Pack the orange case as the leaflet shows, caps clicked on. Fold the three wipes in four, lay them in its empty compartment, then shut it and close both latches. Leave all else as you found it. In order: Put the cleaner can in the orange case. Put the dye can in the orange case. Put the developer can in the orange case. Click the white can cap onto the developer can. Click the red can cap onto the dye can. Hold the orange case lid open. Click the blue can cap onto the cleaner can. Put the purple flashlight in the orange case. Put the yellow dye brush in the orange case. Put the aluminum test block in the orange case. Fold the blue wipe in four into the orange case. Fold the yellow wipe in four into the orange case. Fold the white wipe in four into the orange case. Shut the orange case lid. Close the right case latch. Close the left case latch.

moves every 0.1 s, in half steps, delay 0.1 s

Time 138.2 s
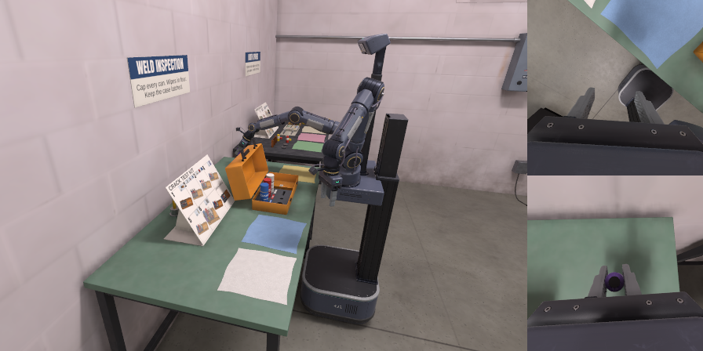C524 R450679747446584509517500599023e550600713 L566653525500600500470500595066e609543567

R553462483e527426484
R560466479e533424484
R570468476e540422489
R576470472e546424491
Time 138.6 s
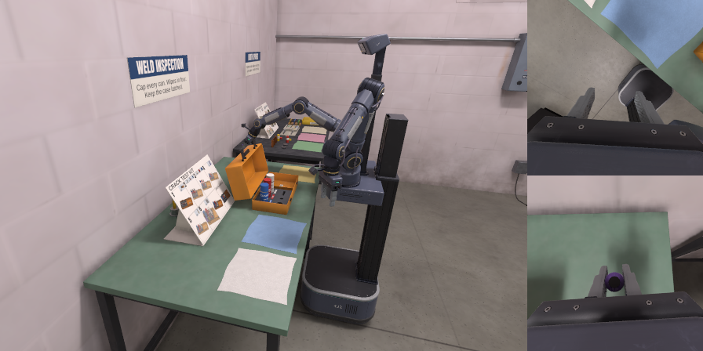C524 R462671743446584509517500599023e556583711 L566653525500600500470500595066e609543567

R581474469500498500500e549430492
R580478467500492500500
R583482464500486500500
R584486462499484497500
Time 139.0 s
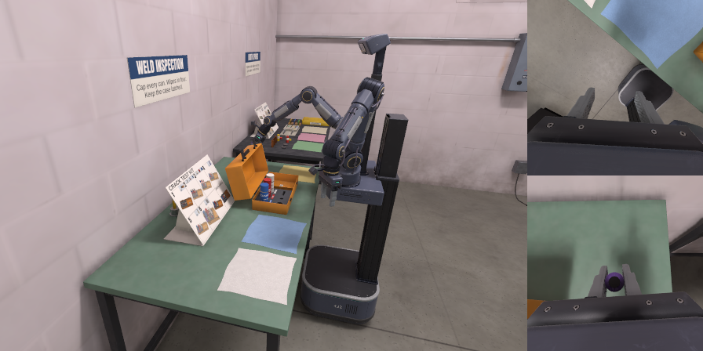C524 R478665737445583508515500599023e568567710 L566653525500600500470500595066e609543567

R584488460499484497500
R583490457500482500500
R586492456500482500500
R583492457498484499500
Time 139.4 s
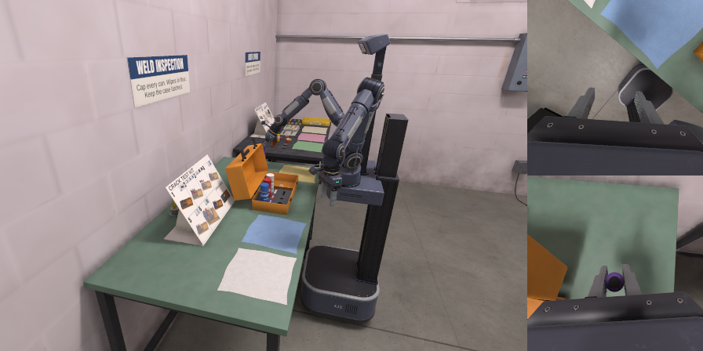C524 R496662728445584502502499600023e582557715 L566653525500600500470500595066e608543567

R582492455498484499500
R580492454500482500500
R579492452500482500500
R572492447500482500500
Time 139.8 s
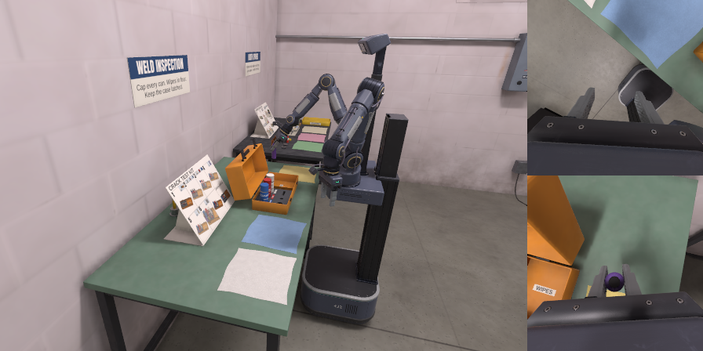C524 R514661718445584494489500599023e595551719 L566653525500600500470500595066e608543567

R566492441498484499500
R552494436499484497500
R545496427501484498500
R536498422500486500500
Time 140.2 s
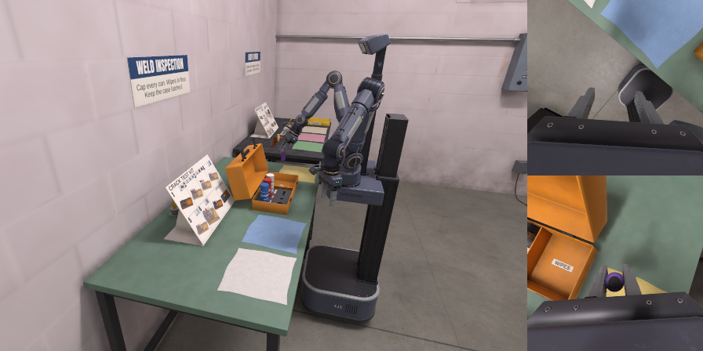C524 R528660705447584487477500597023e605547719 L566653525500600500470500595066e608543567

R531498418500488500500
R526498416498488499500
R521498412498486499500
R519500411500484500500
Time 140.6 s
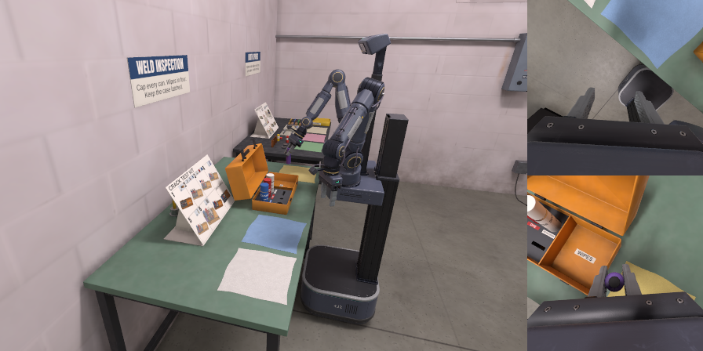C524 R535659688449584482467500595023e606545712 L566653525500600500470500595066e608543567

R517500411500486500500
R511500410500486500500
R507500409498486499500
R498502410
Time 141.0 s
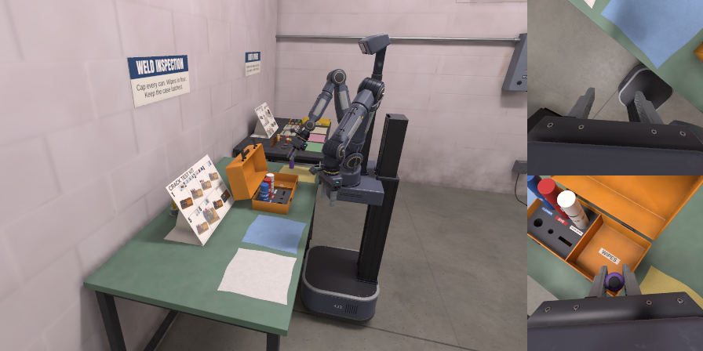C524 R538660671451584478459500591023e603543701 L566653525500600500470500595066e608543567

R491502412
R483504409
R480504412
R476506413
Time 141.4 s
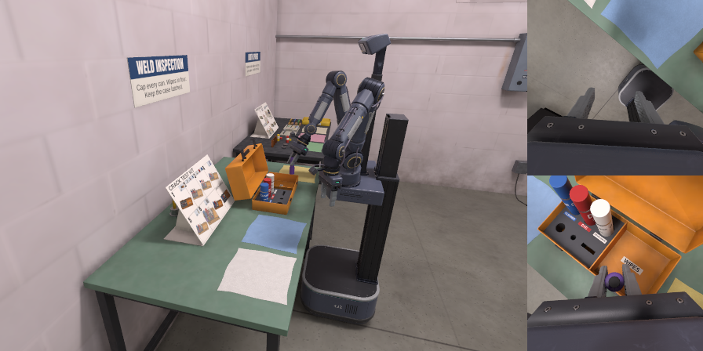C524 R536661648452584475454501589023e599544683 L566653525500600500470500595066e608543567

R474506412
R473504414
R472506412
R473506416e513536409
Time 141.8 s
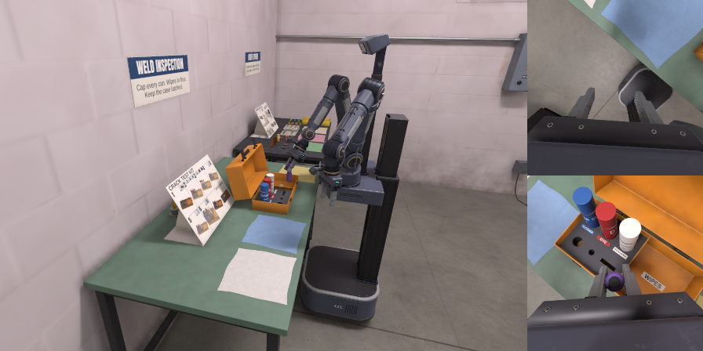C524 R530662628452584475454501589023e599549663 L566653525500600500470500595066e608543567

R474508417e516542412
R474510419
R474514425
R473516431
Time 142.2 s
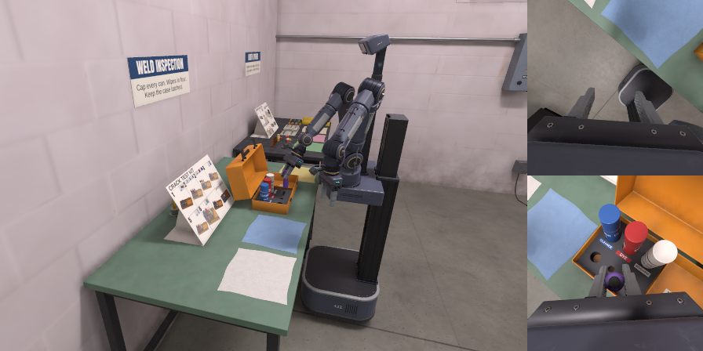C524 R524665609452584475454501589023e602558644 L567653525500600500470500595066e609543567

R475520438
R474524442
R478524450
R487522470
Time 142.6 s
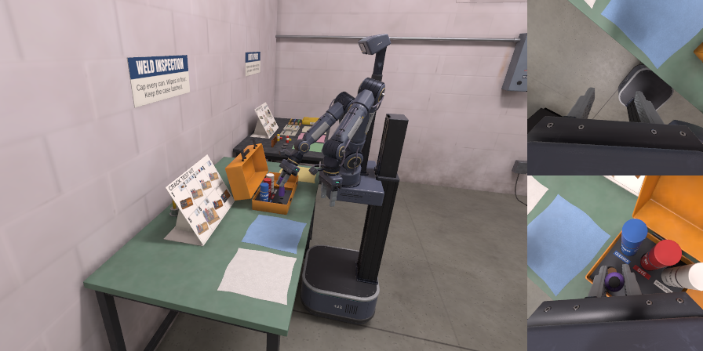C524 R518670595452584475454501589023e601569632 L566653525500600500470500595066e609543567

R496522488
R501520498
R501520498
hold
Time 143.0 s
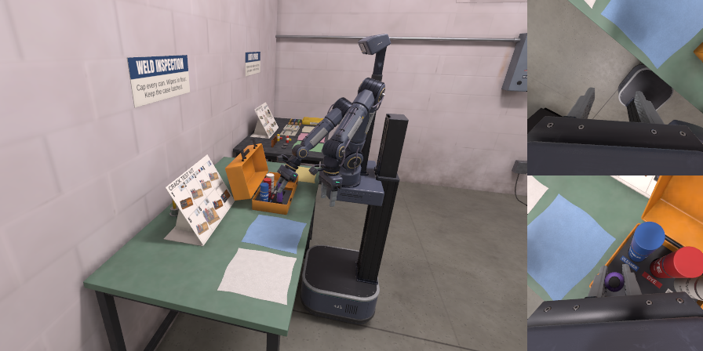C524 R516675590452584475454501589023e599574628 L566653525500600500470500595066e609543567

R502502501
hold
hold
R503500503
R502504505
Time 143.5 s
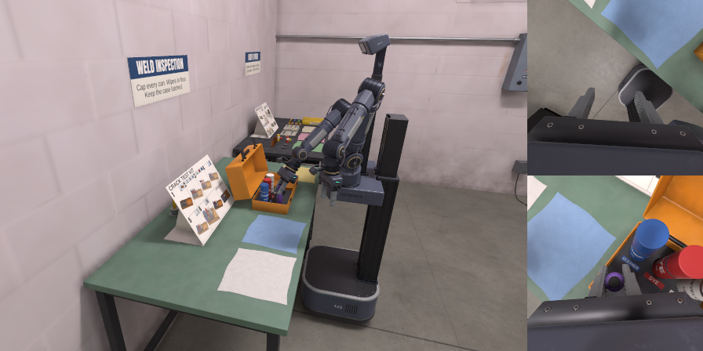C524 R516677590452584475454501589023e598575628 L566653525500600500470500595066e609543567

R501508504
R501510503
R502510501
R502510501
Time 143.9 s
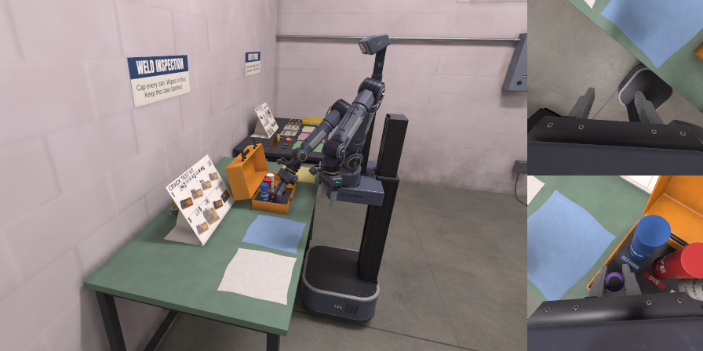C524 R516679590452584475454501589023e597576628 L566653525500600500470500595066e609543567

R501514503
R501516503
R504518501
R504516501
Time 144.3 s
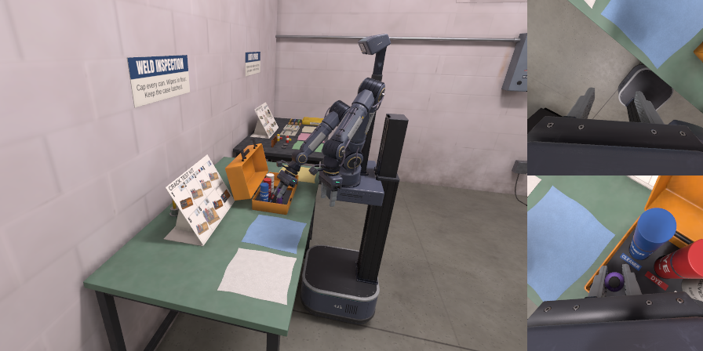C524 R516682590452584475454501589023e595577627 L566653525500600500470500595066e609543567

R501518503
R501516503
R502510501
hold
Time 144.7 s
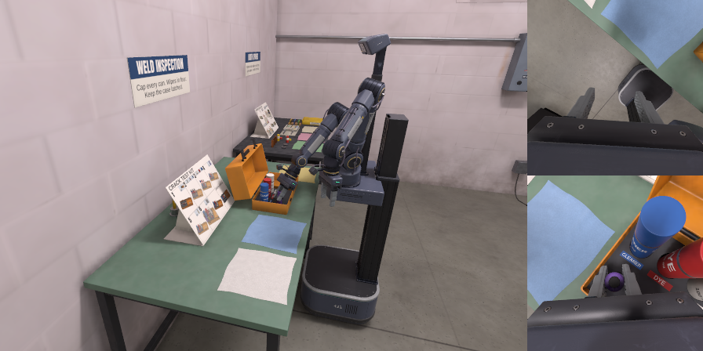C524 R516686590452584475454501589023e593579627 L566653525500600500470500595066e609543567

hold
R502498501500500500516
hold
hold
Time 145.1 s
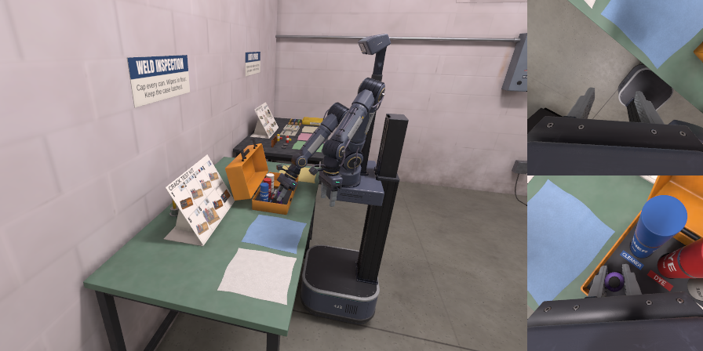C524 R516686590452584475454500589023e593580627 L566653525500600500470500595066e609543567

hold
hold
hold
hold
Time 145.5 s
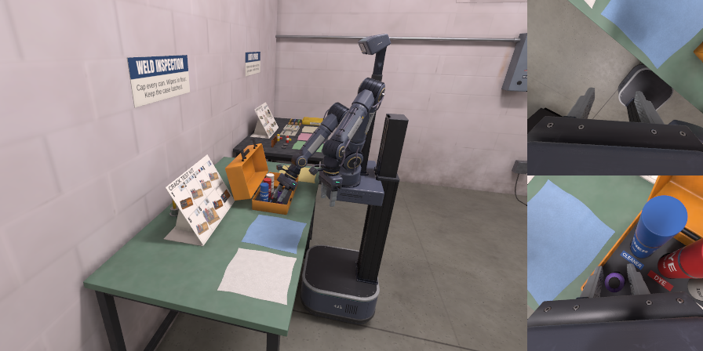C524 R516686590452584475454501589039e593580627 L566653525500600500470500595066e609543567

hold
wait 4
Re494496504
hold
Re490496509
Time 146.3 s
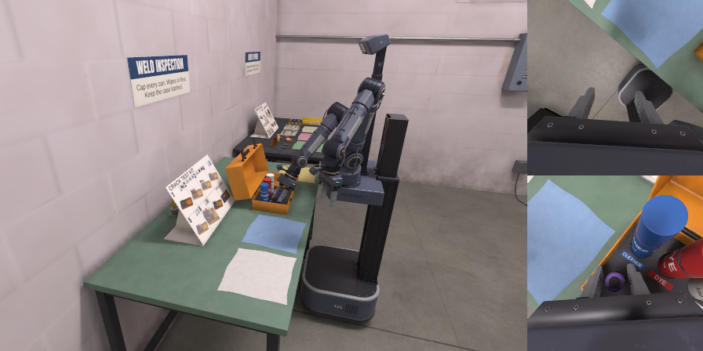C524 R516686590452584475454501589039e593579627 L566653525500600500470500595066e609543567

R509486505
R518468510
R525458513
R524456515
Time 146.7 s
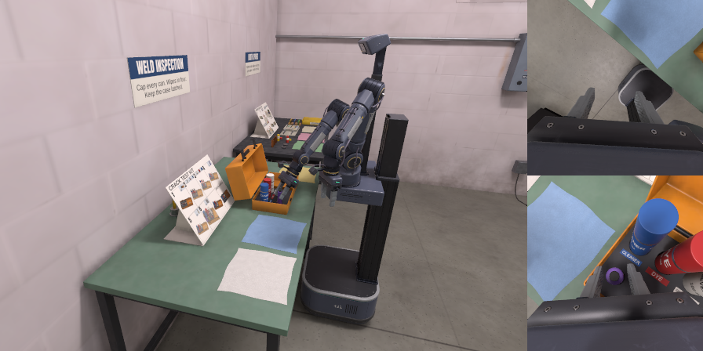C524 R518683591452584475454501589039e593576630 L566653525500600500470500595066e609543567

R523456519
R522456523
R520456528501508498500e533468516
R515456535503520492500
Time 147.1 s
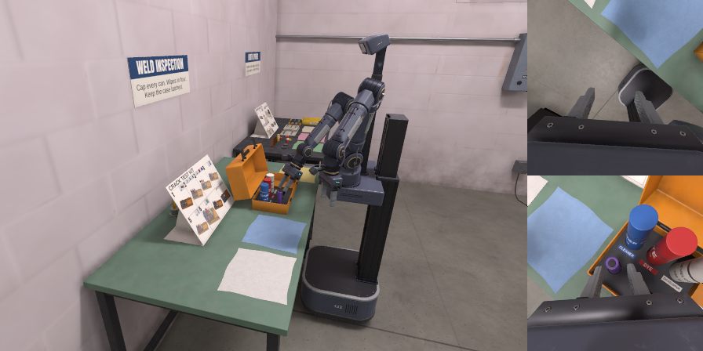C524 R523672596452584475455501589039e599567634 L566653525500600500470500595066e609543567

R513456541504526489500
R512454545502526488500
R510454548502528488500
R508456549504528489500
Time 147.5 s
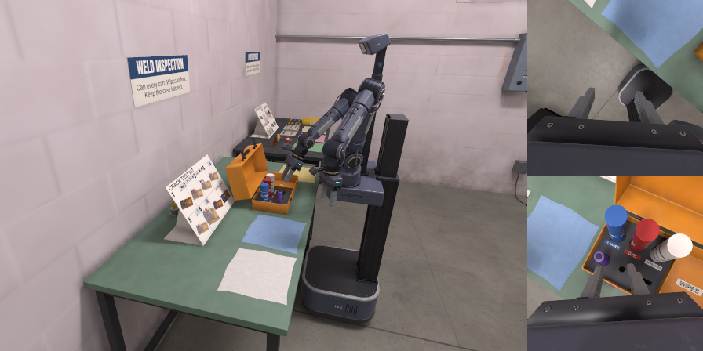C524 R526663605455588485473502596039e608563635 L566653525500600500470500595066e609543567

R509456548504526489500
R509454548502526488500e516482516
R509458548502528488500e503478527
R508460549504528489500e499478527
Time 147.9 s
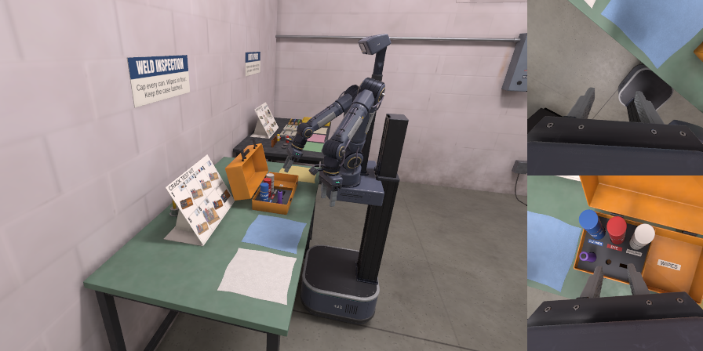C524 R527653615462592496493502600039e614559637 L566653525500600500470500595066e609543567

R506464549501528490500
R504468548498530493500
R504472548496530494500
R504474548496530492500
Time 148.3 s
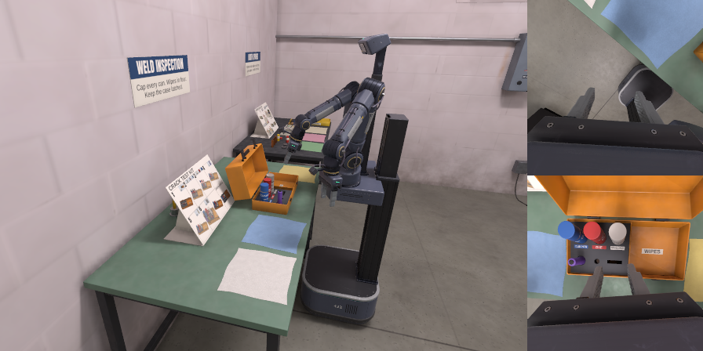C524 R528646625468595504515501599039e614555642 L566653525500600500470500595066e609543567

R504476548496530492500
R502478547496530494500
R503478550496530494500
R504478548496530492500
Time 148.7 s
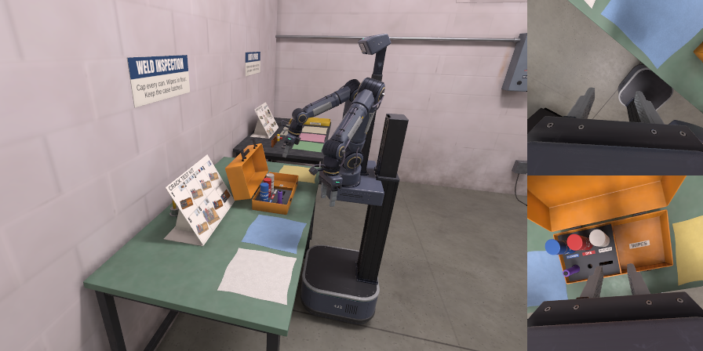C524 R528641635474596507538503593039e614553645 L566653525500600500470500595066e609543567

R502476547496530492500
R502478547496530494500
R503476550496530494500
R504476548496530494500
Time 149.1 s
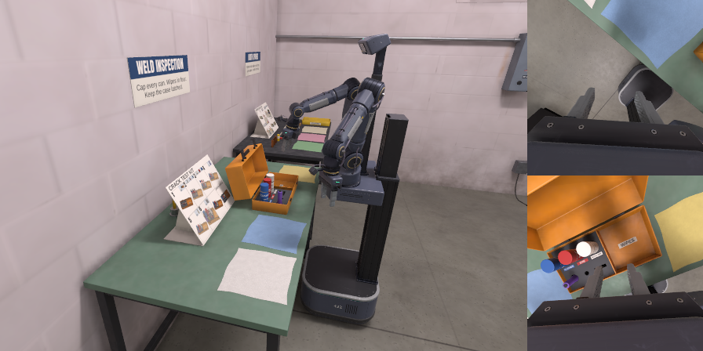C524 R529636644480598509555504583039e613552648 L566653525500600500470500595066e609543567

R503476546496530492500e490500505
R502476547496532492500e488500504
R502478547496530494500e488498509
R502478547496530494500
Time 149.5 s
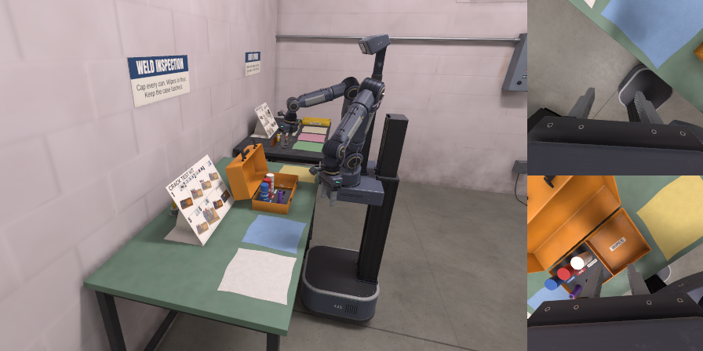C524 R529631656489599510576502565039e611551650 L566653525500600500470500595066e609543567

R505478546496530492500
R505476546496530492500
R503484533497520497500
R502494513498508499500
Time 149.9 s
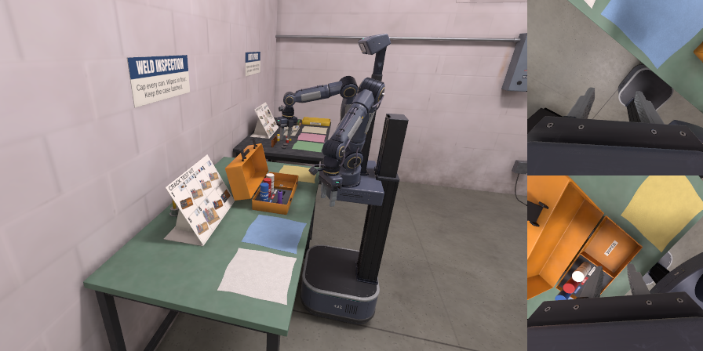C524 R529626665496600508588500547039e608550653 L566653525500600500470500595066e609543567

hold
hold
hold
R503492503e499494497 L501492503e500494500
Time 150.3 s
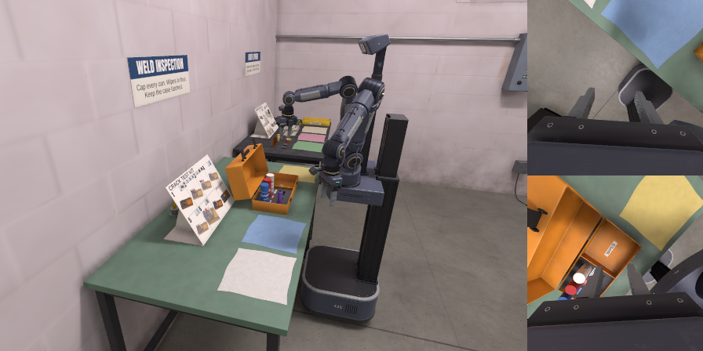C524 R529626666496600508589500546039e608550654 L566653525500600500470500595066e609543567

R504480501e499482497 L501478503e500480500
R502468501e499470497 L502468501e498468499
R502470501e498468499 L504468501e498468499
R502482501e498482499 L504482501e498480499
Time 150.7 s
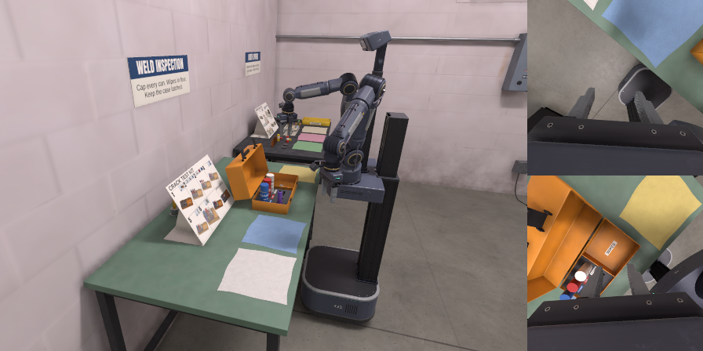C524 R529621666496600508589500546039e608546653 L566648525500600500470500595066e609539567

L501494503
hold
hold
R503498503
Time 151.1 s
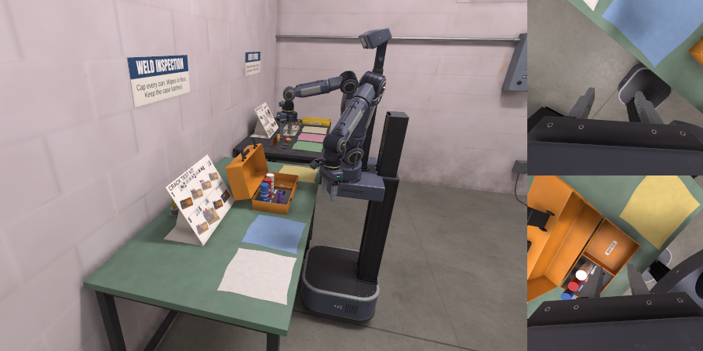C524 R529620666496600508589500546039e608544653 L566647525500600500470500595066e609537567

hold
B500502500
B501507500
B502515500
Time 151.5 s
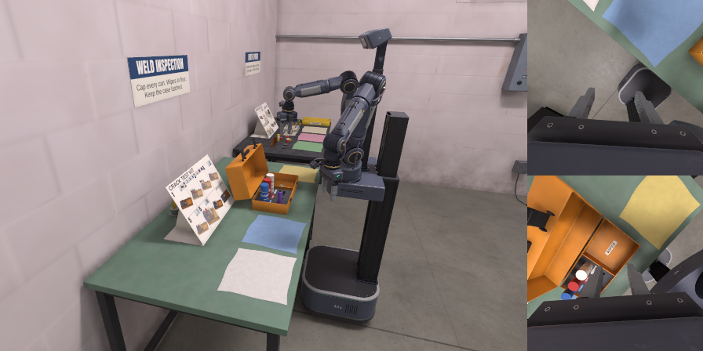C524 R529619666496600508589500546039e608544653 L566647525500600500470500595066e609537566

B503523500
L501500496 B504530500
B505536500
B505543500
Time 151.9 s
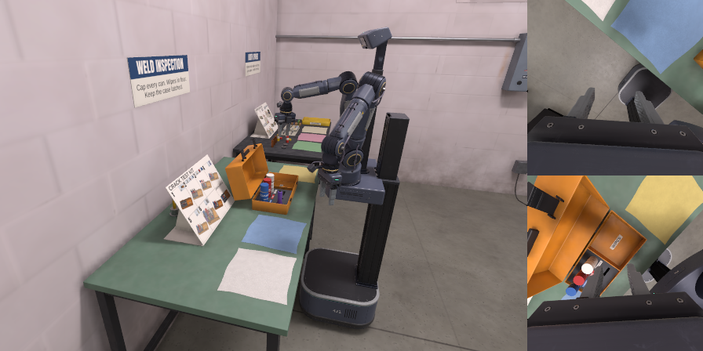C524 R525619655496600508589500546039e604544645 L562647514500600500470500595066e605537558

B506549500
B507553500
B508558500
L500500500 B508561500
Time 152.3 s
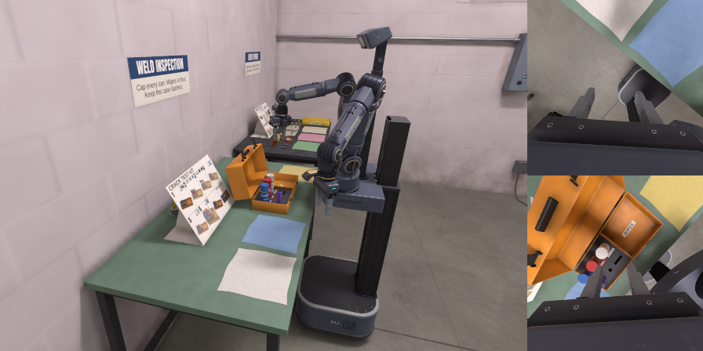C524 R517619635496600508589500546039e597544625 L554647493500600500470500595066e598537538

B508566500
B509569500
B509571500
B509571500
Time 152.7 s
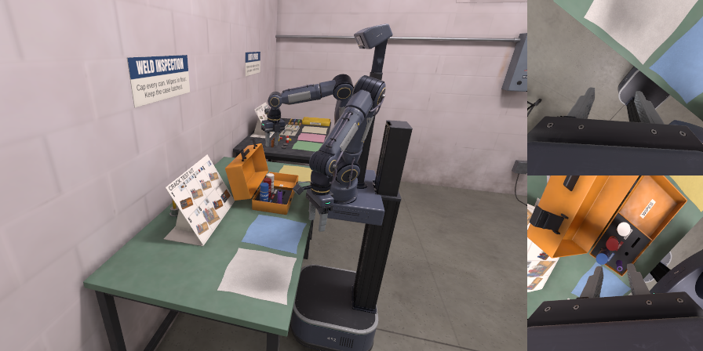C524 R507619607496600508589500546039e586544598 L544647466500600500470500595066e587537512

B509570500
B509570500
B509568500
B509567500
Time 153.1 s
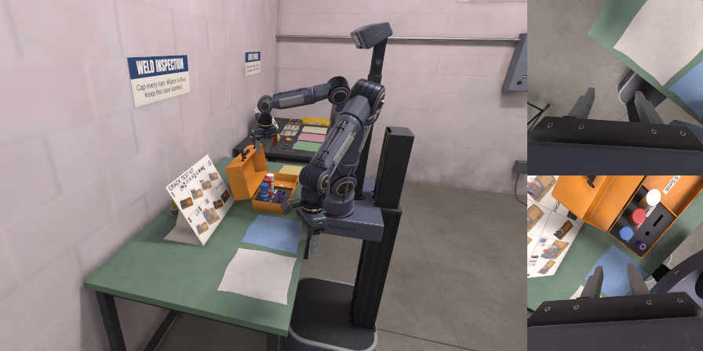C524 R495619579496600508589500546039e575544570 L532647437500600500470500595066e576537483

B508565500
B507559500
B507556500
B507550500
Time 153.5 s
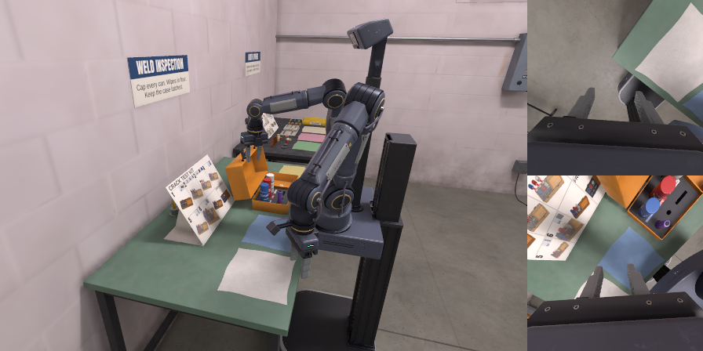C524 R485619553496600508589500546039e565544543 L522647412500600500470500595066e566537456

B506545500
B505538500
B504532500
B503524500
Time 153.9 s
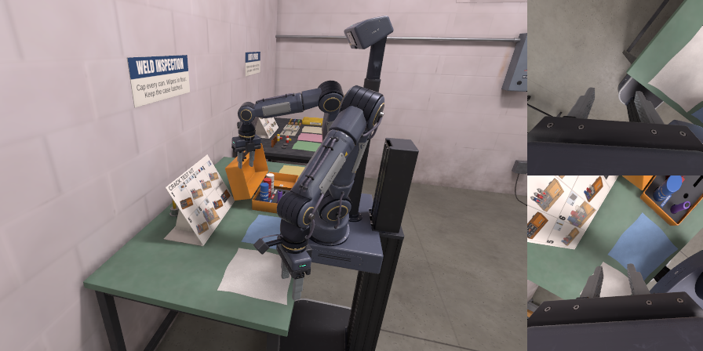C524 R478619535496600508589500546039e558544524 L515647394500600500470500595066e559537438

B502517500
B501510500
B503504500
B510504500
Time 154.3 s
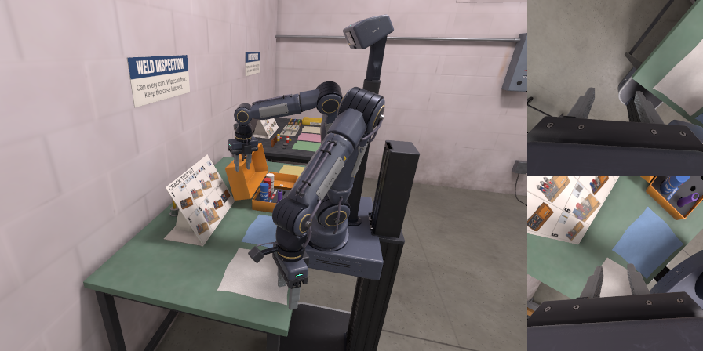C524 R476619529496600508589500546039e555544517 L513647388500600500470500595066e556537430

B523508500
B536512499
B546516498
B553519498
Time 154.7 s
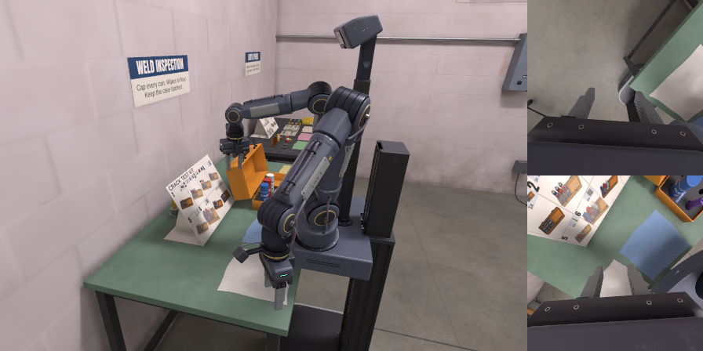C524 R465619528495600508589500546039e545544516 L502647387500600500470500595066e546537429

B556520498
B556520498
B551518498
B544515498
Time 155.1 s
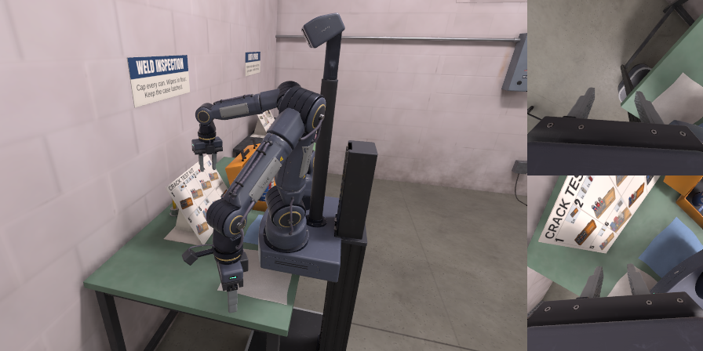C524 R438620526496600508589500545039e520544514 L474647385500600500471500596066e520537427

B533512498
B521507499
hold
hold
